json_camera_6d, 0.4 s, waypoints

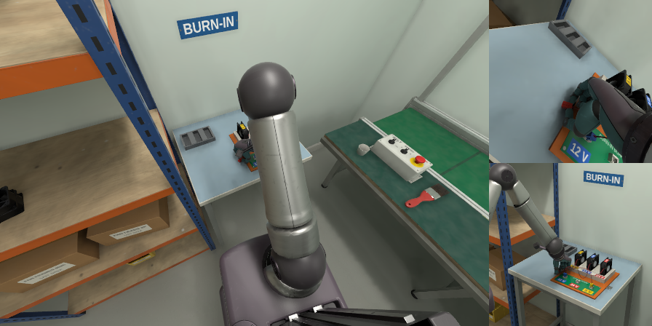R -14 -16 886, -4 64 76, -64 -61 48, 3, tips 17 33 107, 19 57 109, 6 44 74, -10 40 66, -22 39 60. Base. Camera 707, 0 -59 -80
{"arm": {"position": [-0.014, -0.016, 0.886], "rotation": [-0.771, 0.466, -0.434, -0.635, -0.606, 0.478], "gripper": 0.003, "thumb": [0.017, 0.033, 0.107], "index": [0.019, 0.057, 0.109], "middle": [0.006, 0.044, 0.074], "ring": [-0.010, 0.040, 0.066], "little": [-0.022, 0.039, 0.060]}, "base": [0.000, 0.000, 0.000]}

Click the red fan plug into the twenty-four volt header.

{"arm": {"position": [-0.014, -0.027, 0.872], "rotation": [-0.771, 0.466, -0.434, -0.635, -0.606, 0.478], "gripper": 0.000, "thumb": [0.018, 0.038, 0.104], "index": [0.019, 0.052, 0.106], "middle": [0.006, 0.044, 0.069], "ring": [-0.010, 0.040, 0.061], "little": [-0.020, 0.040, 0.055]}, "base": [0.000, 0.000, 0.000]}
